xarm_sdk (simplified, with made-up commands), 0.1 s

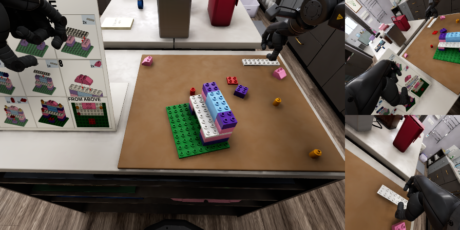R 701 -303 45, 0 0 -100, 100 2 0, 21, tips 16 22 107, 17 72 108, 6 43 74, -10 40 66, -21 39 60. L 408 222 222, 0 0 -100, -94 34 0, 21, tips 16 -22 107, 17 -72 108, 7 -44 74, -10 -41 66, -21 -39 59. Base. Head 2 42. Camera 169 3 387, 60 2 -80, 3 -100 -1
right.set_servo_cartesian([701.3, -302.8, 44.9, -179.8, -0.2, 91.1])
right.set_gripper_position(184)
right.move_thumb(16.3, 22.0, 106.6)
right.move_index(16.5, 72.1, 108.0)
right.move_middle(6.2, 43.5, 73.9)
right.move_ring(-9.8, 39.9, 65.9)
right.move_little(-21.1, 39.2, 59.8)
left.set_servo_cartesian([408.3, 221.7, 222.1, -179.8, 0.1, -109.7])
left.set_gripper_position(188)
left.move_thumb(16.4, -21.7, 106.9)
left.move_index(16.8, -72.2, 108.0)
left.move_middle(6.5, -43.7, 74.3)
left.move_ring(-9.8, -40.7, 65.8)
left.move_little(-21.0, -38.9, 59.4)
base.move(0.0, 0.0, 0.0)
head.move(1.9, 42.0)

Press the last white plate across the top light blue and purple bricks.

right.set_servo_cartesian([701.8, -301.8, 41.7, -179.8, -0.3, 91.1])
right.set_gripper_position(181)
right.move_thumb(16.2, 22.1, 106.6)
right.move_index(16.2, 72.2, 108.0)
right.move_middle(6.2, 43.5, 74.0)
right.move_ring(-9.9, 40.4, 65.4)
right.move_little(-20.8, 39.3, 59.5)
left.set_servo_cartesian([408.7, 221.8, 221.8, -179.8, 0.0, -109.7])
left.set_gripper_position(189)
left.move_thumb(16.9, -22.0, 107.3)
left.move_middle(6.5, -43.7, 74.4)
left.move_ring(-9.9, -40.6, 65.9)
left.move_little(-20.7, -38.9, 59.5)
head.move(2.0, 42.0)
